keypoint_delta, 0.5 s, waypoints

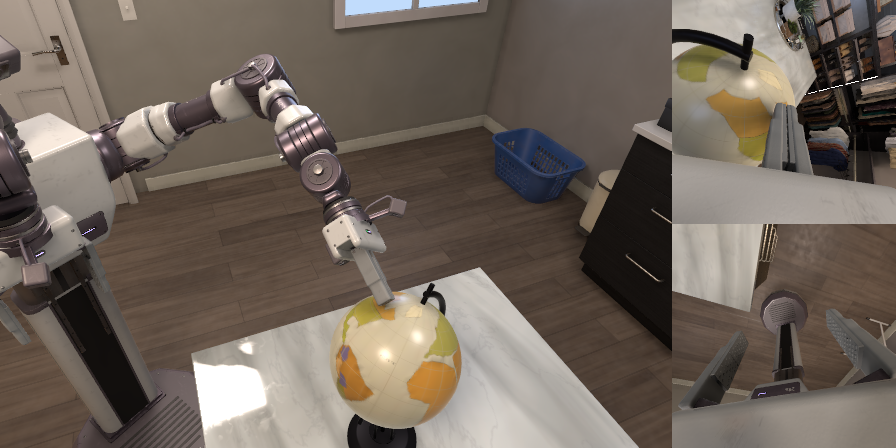R -380 489 411, 0 100 0, -61 0 -79, 104. L 77 506 426, 41 43 -80, -46 -66 -59, 0. Camera 878, 0 64 77, 100 0 0

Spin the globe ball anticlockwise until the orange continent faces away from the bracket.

R501500501500500499500500499 L504495493500500501500500501
